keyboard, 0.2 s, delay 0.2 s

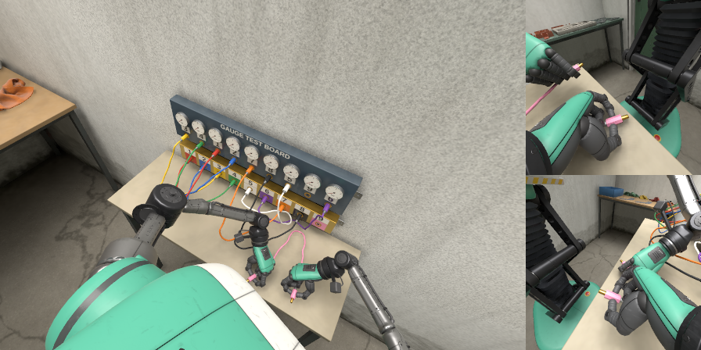R 179 917 244, -18 88 -44, -92 0 39, 2, tips 18 35 105, 19 60 107, 7 45 63, -10 43 56, -22 42 51. L 44 971 311, -35 89 -30, -66 -1 75, 1, tips 17 -36 105, 22 -60 107, 6 -44 63, -10 -41 57, -22 -41 51. Base. Camera 967, 7 77 63, 100 -8 0

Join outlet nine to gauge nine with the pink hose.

R> x2 L> a3 r11 s5 q2 x1
